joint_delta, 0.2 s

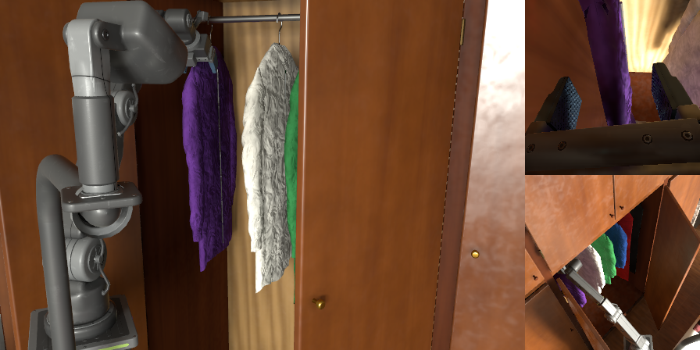R joints -54 30 28 1 71 -2, 381 443 1398, 45 65 -61, 82 -57 1, 79. Camera -9 -923 1417, 38 89 -24, 92 -39 0

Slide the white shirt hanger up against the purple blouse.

R502426613504469499515
